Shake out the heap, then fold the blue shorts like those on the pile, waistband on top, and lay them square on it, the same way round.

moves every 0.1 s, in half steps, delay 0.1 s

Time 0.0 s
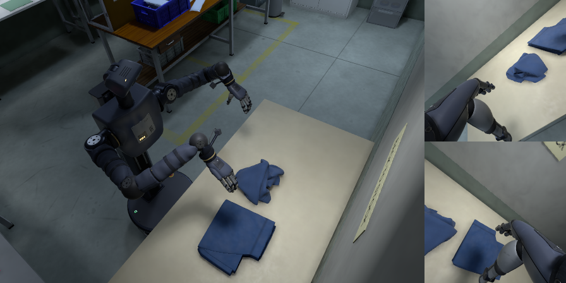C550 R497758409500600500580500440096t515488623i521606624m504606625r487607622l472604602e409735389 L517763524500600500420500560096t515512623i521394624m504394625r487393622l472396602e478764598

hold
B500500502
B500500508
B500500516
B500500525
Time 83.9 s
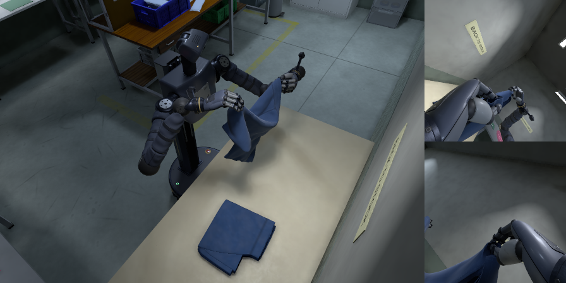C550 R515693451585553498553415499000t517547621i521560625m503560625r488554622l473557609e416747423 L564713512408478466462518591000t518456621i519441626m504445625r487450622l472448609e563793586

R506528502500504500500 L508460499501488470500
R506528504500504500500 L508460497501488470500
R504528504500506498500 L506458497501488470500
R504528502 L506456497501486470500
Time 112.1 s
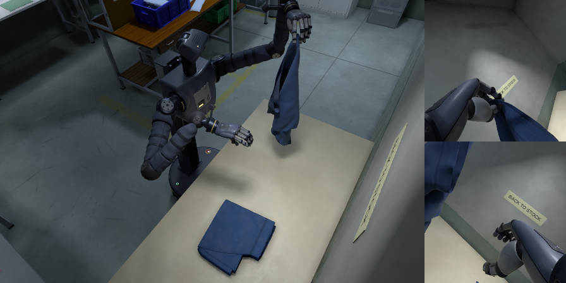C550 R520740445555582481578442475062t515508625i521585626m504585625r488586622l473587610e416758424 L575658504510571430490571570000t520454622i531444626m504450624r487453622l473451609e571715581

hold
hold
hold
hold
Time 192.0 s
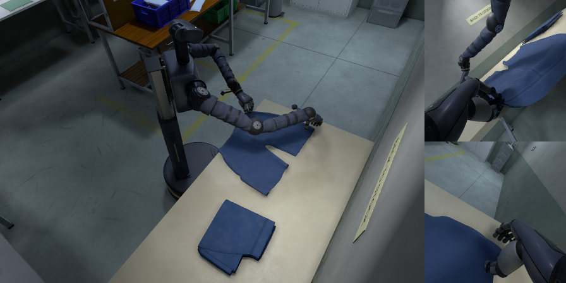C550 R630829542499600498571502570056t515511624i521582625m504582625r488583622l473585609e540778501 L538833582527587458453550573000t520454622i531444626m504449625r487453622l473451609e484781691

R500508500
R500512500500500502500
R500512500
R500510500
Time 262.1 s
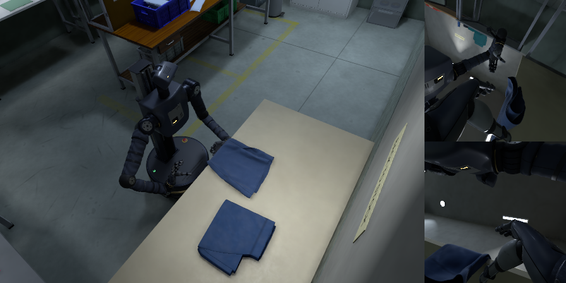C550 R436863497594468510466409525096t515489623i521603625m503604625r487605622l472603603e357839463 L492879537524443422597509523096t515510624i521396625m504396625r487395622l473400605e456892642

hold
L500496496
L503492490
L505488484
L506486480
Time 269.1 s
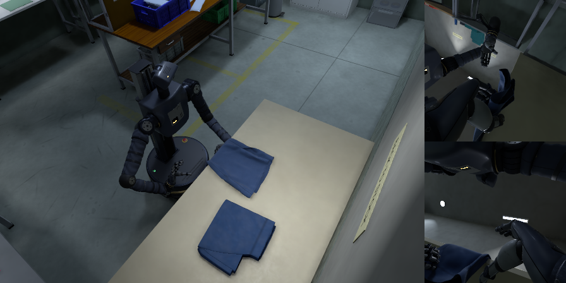C550 R436863497594468510466409525096t515489623i521603625m503604625r487605622l472603603e357839463 L496869522523443422597509523033t515477624i521429625m504430625r488429622l473427609e466891632

Lt501482495i500509498m500505498r500505500l500505500
Lt501486496i500508498m500505499r500503500l500503500
Lt501489496i500507498m500505499r500503500l500503500
Lt501490496i500507498m500504499r500503500l500503500
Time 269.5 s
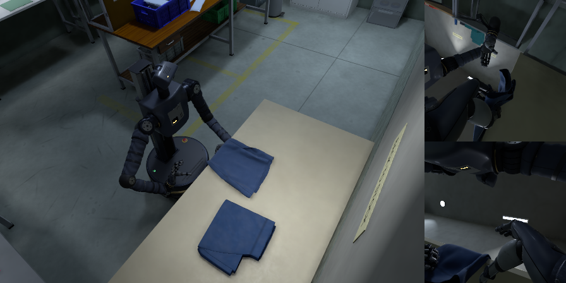C550 R436863497594468510466409525096t515489623i521603625m503604625r487605622l472603603e357839463 L496869522523443422597509523008t516459620i521438624m504435624r488435622l472433610e466891632

Lt502486495i499510498m500505499
Lt502486494i499510497m500505499r500502500l500502500
Lt502485494i499512497m500506499r500502500l500502500
Lt502484492i500513495m500507498r500503500l500503500
Lt503483492i500514495r500503500l500503500
Lt503482492i500515495m500507498r500503500l500503500
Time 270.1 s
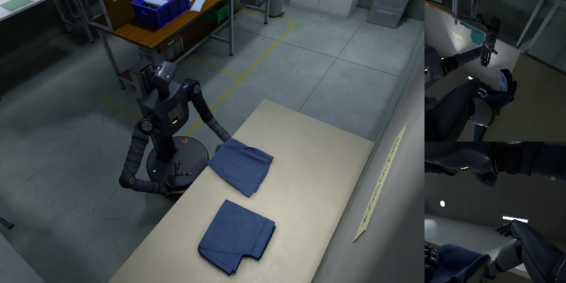C550 R436863497594468510466409525096t515489623i521603625m503604625r487605622l472603603e357839463 L496869522523443422597509523002t516456620i521439624m504439624r488440622l472439610e466891632

hold
Lm500507498
Lt502481490i499516494m501508497r500502499l500502500
Lt502480490
Li498517494r500502500
Lm500508497
hold
Lm500508497r500501500l500501500
Lt503479490m500508497r500501500
hold
Li500518494m500509497r500501499
Li500519493r500502499
R500500500500500498500 L500500500500500502500t503478489m501509496l500501500
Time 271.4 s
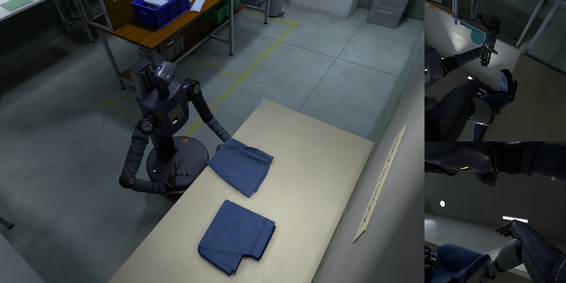C550 R436863497594468510466409525096t515489623i521603625m503604625r487605622l472603603e357839463 L496869522523443422597509523001t516456621i520439626m504441625r488444622l472443609e466891632

R502502498496500496500 L500498502500506502500i500519493m501509496r500502500
R506504497490500495500 L502498504502514504500
R510502495489500493500 L502498504502516504500l501501500
R510502495489500493500 L502498504500516504500
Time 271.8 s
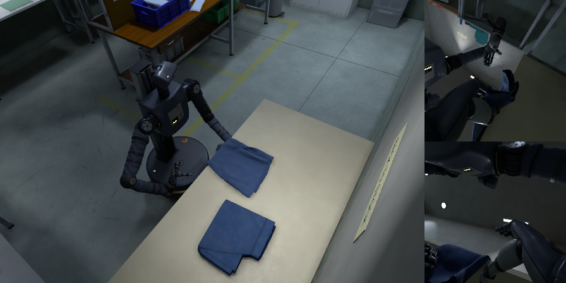C550 R437864496593465512463412529096t515489623i521603625m503604625r487605622l472603603e358840463 L496868522520444420598511516001t516456621i521439626m504441625r487446622l472444609e468890632

R511504493489500493500 L502498504500516504500m500510496
R513506491489500493500 L501496506502516504500
R515506491489500493500 L500498506502516504500t503477488i499520492
R515506491489500493500 L500498506500516504500
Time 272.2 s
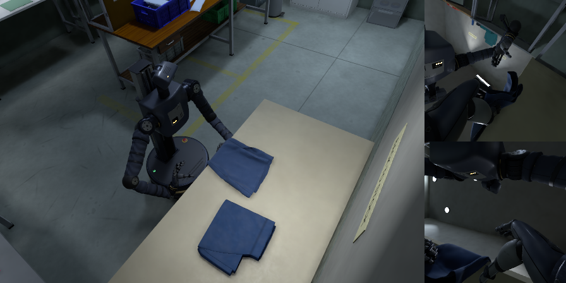C550 R439865495591461515458417537096t515489623i521603625m503604625r487605622l472603603e361841462 L496868523511445417599514504000t516456621i521439626m503441626r487446622l473445609e473889631

R515506491489500493500 L501498506500516504500l500501500
R515504491489500493500 L501496506502516504500r500502500
R517504491489500493500 L499496508502516504500
R517506491489500493500 L499496508500516504500
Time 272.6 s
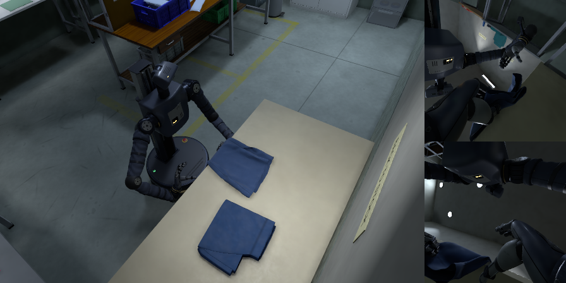C550 R443866493589458519454423544096t515489623i521603625m503604625r487605622l472603603e365842462 L496867525503446416598517492000t515455621i519439626m503441626r487446622l473446609e477887629

R517508489491502493500 L501498506500516504500
R519508488491502493500 L501498506502516504500
R519506490489500493500 L501496508502516504500
R517506489489500493500 L499496508501516506500
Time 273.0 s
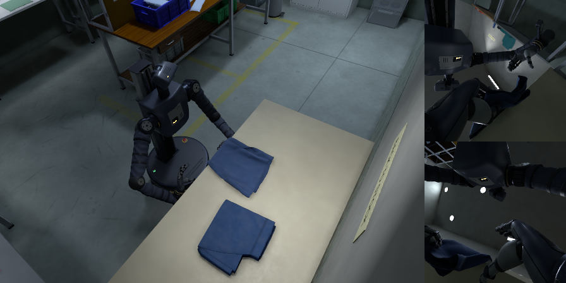C550 R447867490586455522450429550096t515489623i521603625m503604625r487605622l472603603e369844462 L496867526494446416596520480000t515455621i519439626m503441626r487447622l473446609e480886627

R517506489489500493500 L500496506500516504500
R517506489489500493500 L500496506500516504500
R517506491489500493500 L501498506502516504500
R517506491489500493500 L501498506502516504500
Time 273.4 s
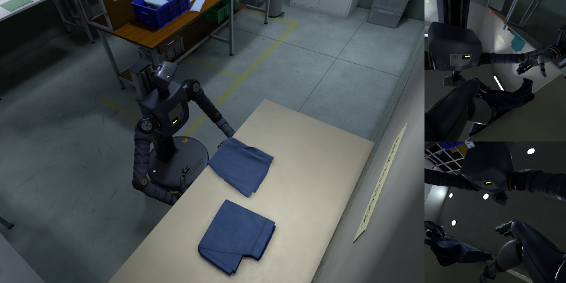C550 R450868488584452526446437556096t515489623i521603625m503604625r487605622l472603603e374845463 L495866528486446417592524469000t515455621i519439626m503441626r487447622l473446609e483884625

R517506491489502493500 L500496506500516504500
R515506491489502493500 L500496504500516504500
R513504491491500493500 L500498504502516504500
R513504491491500493500 L502498504502516504500
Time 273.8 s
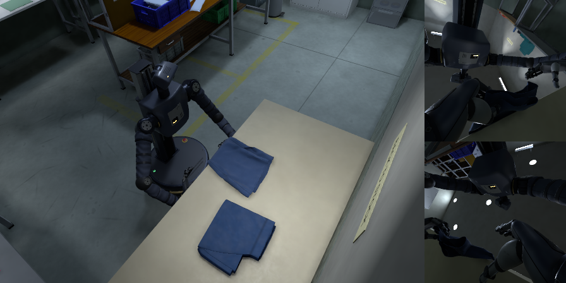C550 R453870486581450530443445562096t515489623i521603625m503604625r487605622l472603603e378847463 L495866529477446419587527458000t515455621i519439626m503441626r487447622l473446609e486882622

R513504493489500493500 L502498504500516506500
R511504493489500493500 L500498504500516506500
R508502495489500493500 L500498504502516504500
R508502497488500495500 L500498502502514502500
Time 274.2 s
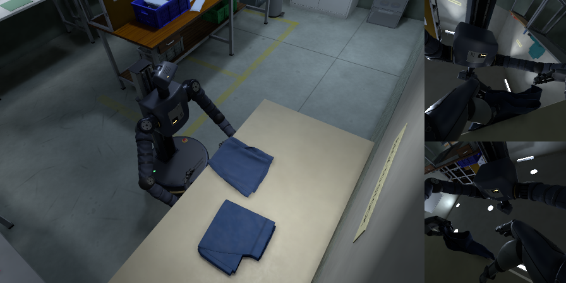C550 R456871485578448535440454566096t515489623i521603625m503604625r487605622l472603603e383848464 L495866530469446422580530448000t515455621i519439626m503441626r487447622l473446609e488880618

Re500504502 L500498502500510502500
R502500498
R500500498500502500500
R500500500
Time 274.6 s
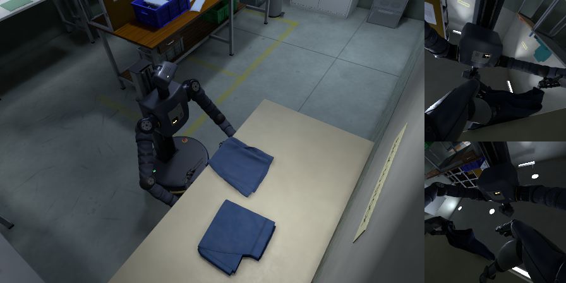C550 R457871484577448537440458568096t515489623i521603625m503604625r487605622l472603603e383848464 L495865530465446424576531443000t515455621i519439626m503441626r487447622l473446609e489879615

hold
hold
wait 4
R500498500e496502498 Le500508502
Re495504494 L500498500e500516504
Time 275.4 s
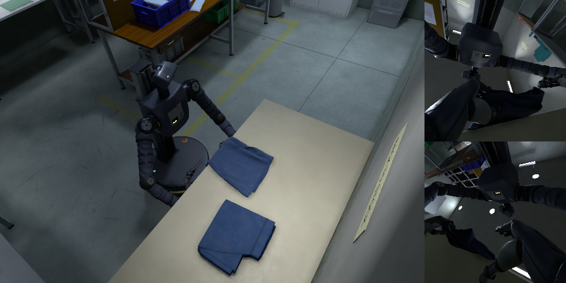C550 R457871484577448536440458568096t515489623i521603625m503604625r487605622l472603603e383848464 L495865530466446424576531443000t515455621i519439626m503441626r487447622l473446609e489879615

Re491506493 Le501520506
Re489508493 L500498500e503522508
Re487510491 Le503528508
Re485512491 Le503532508
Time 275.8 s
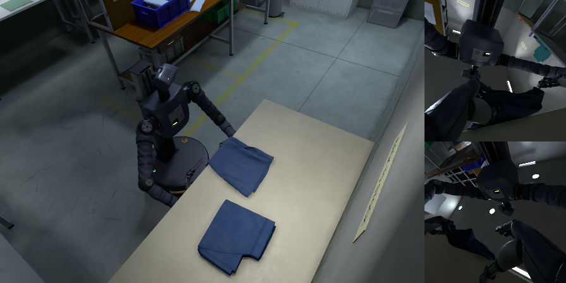C550 R457871484577448536440458568096t515489623i521603625m503604625r487605622l472603603e381850463 L495865530466446423576531443000t515455621i519439626m503441626r487447622l473446609e490883617

Re485514491 Le503534508
Re483516491 Le505536508
R500498502e483518491 Le505538508
Re483518493 Le505538506
